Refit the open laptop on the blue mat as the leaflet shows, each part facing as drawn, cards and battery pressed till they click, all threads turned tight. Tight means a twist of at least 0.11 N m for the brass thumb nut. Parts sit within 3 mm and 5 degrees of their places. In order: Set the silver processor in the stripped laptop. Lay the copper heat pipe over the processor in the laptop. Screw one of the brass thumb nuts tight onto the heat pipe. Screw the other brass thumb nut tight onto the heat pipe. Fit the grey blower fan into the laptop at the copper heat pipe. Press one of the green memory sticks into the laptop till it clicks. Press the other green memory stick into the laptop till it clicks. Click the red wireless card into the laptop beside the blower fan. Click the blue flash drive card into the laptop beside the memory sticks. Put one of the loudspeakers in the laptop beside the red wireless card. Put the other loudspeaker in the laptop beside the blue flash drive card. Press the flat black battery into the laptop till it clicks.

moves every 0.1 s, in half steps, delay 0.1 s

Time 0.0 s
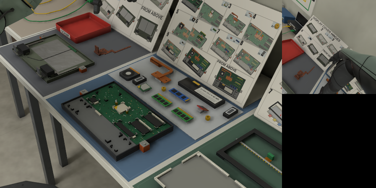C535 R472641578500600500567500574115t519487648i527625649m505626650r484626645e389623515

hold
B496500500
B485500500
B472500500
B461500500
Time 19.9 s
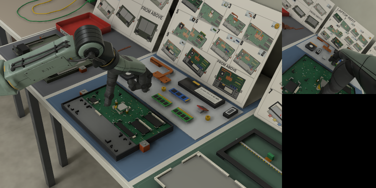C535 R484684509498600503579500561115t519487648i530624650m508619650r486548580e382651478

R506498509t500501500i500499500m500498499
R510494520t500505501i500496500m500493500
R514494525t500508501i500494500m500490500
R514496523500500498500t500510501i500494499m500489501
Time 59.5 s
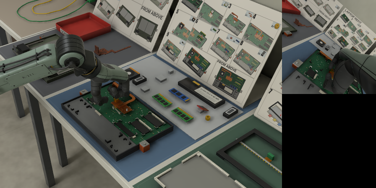C535 R472691508500600500577500564005t522539629i524574631m508552589r486548579e369652477

R558500495i497499501
R530492481i495509505
R498496498t495506497i498506501
R485500516t497505498i499505500
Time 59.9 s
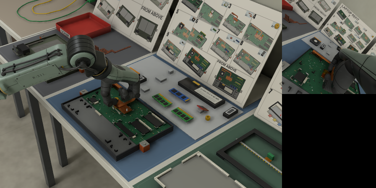C535 R480692507500600500579500561005t523537629i524570631m508552589r486548579e375652478

R483500523500498500500
R491500525t502504499
R503502525t504504498
R510504524t505506498
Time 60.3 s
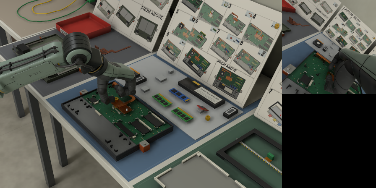C535 R477691511500600499579500562008t518535630i524574631m508552589r486548579e373652478

R485504503t506508497
R459506480t507510496
R472504476t503503498
R502498488500502500500t500498501
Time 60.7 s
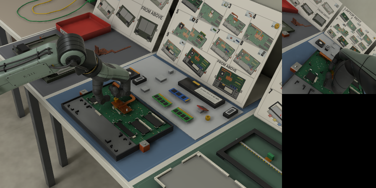C535 R472692509500600500578500562002t524542628i524574631m508552589r486548579e368652477

R520498494t498497501
R522502492t498497501
R520500481
R518498471t500499500i499505502
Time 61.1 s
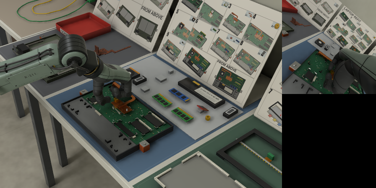C535 R474692509500600500578500562003t522539628i525570629m508552589r486548579e369652477

R513498464i498506503
R510498457i498505503
R512500460i498503502
R517502463i498501502
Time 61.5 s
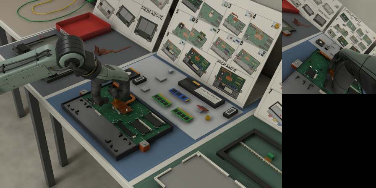C535 R472691508500600500577500563007t522539628i526577630m508552589r486548579e369652477

Ri497499501
Ri497497501
R522502470
R532504484i496495501
